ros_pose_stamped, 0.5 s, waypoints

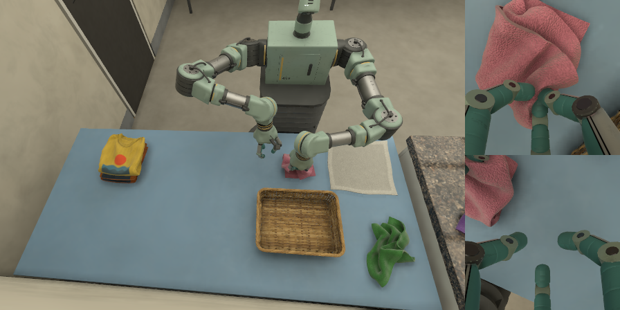R 428 -117 914, 14 9 -99, 3 -100 -9, 38, tips 0 -27 146, 23 14 147, -24 14 147. L 475 18 867, -13 0 -99, 48 88 -6, 2, tips 0 2 146, 14 -9 144, -4 -6 148. Base. Camera 974 -146 1835, -49 -11 -87, -10 99 -7
right_pose: {position: {x: 0.4277, y: -0.1170, z: 0.9135}, orientation: {x: -0.996, y: -0.010, z: -0.070, w: 0.046}}
right_gripper: {position: 0.0384}
right_thumb: {thumb_x: 0.0000, thumb_y: -0.0271, thumb_z: 0.1465}
right_index: {index_x: 0.0235, index_y: 0.0136, index_z: 0.1466}
right_middle: {middle_x: -0.0237, middle_y: 0.0138, middle_z: 0.1466}
left_pose: {position: {x: 0.4748, y: 0.0177, z: 0.8670}, orientation: {x: -0.248, y: -0.967, z: 0.015, w: 0.062}}
left_gripper: {position: 0.0016}
left_thumb: {thumb_x: 0.0000, thumb_y: 0.0024, thumb_z: 0.1459}
left_index: {index_x: 0.0141, index_y: -0.0095, index_z: 0.1438}
left_middle: {middle_x: -0.0038, middle_y: -0.0058, middle_z: 0.1476}
base: {forward: 0.0000, left: 0.0000, turn_left: 0.000}

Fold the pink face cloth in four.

right_pose: {position: {x: 0.4275, y: -0.1171, z: 0.9135}, orientation: {x: -0.996, y: -0.010, z: -0.070, w: 0.046}}
right_gripper: {position: 0.0381}
right_thumb: {thumb_x: 0.0000, thumb_y: -0.0272, thumb_z: 0.1464}
right_index: {index_x: 0.0239, index_y: 0.0139, index_z: 0.1468}
right_middle: {middle_x: -0.0237, middle_y: 0.0136, middle_z: 0.1466}
left_pose: {position: {x: 0.4639, y: 0.0178, z: 0.8737}, orientation: {x: -0.248, y: -0.967, z: 0.014, w: 0.063}}
left_gripper: {position: 0.0420}
left_thumb: {thumb_x: 0.0000, thumb_y: -0.0279, thumb_z: 0.1221}
left_index: {index_x: -0.0180, index_y: 0.0100, index_z: 0.1174}
left_middle: {middle_x: 0.0335, middle_y: 0.0194, middle_z: 0.1067}
